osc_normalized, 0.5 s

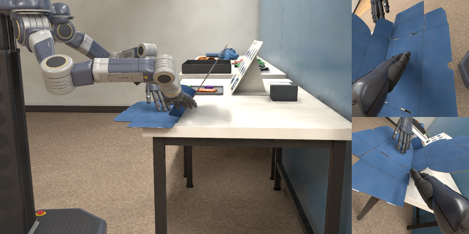R 552 -305 799, 5 13 -99, 34 93 14, 28, tips 55 104 74, 26 141 100, 5 154 102, -18 145 98, -40 123 85. L 474 45 792, -8 20 -98, -39 90 22, 31, tips 55 -104 74, 27 -144 97, 4 -156 99, -18 -145 97, -40 -123 85. Base. Camera 487 -1566 1090, 5 98 -21, 100 -6 -1

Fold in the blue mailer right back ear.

[-0.285, 0.331, 0.074, -0.130, 0.069, -0.369, 0.40, 0.000, 0.000, 0.000, 0.003, 0.005, -0.017, 0.000, 0.000, 0.000, 0.000, 0.000, 0.000, 0.000, 0.000, 0.000, 0.000, 0.000, 0.000, 0.000, 0.000, 0.000, 0.67, 0.000, 0.000, 0.000, 0.000, 0.000, 0.000, -0.003, 0.009, 0.008, 0.000, 0.000, 0.000, 0.000, 0.000, 0.000, 0.000, 0.000, 0.000]
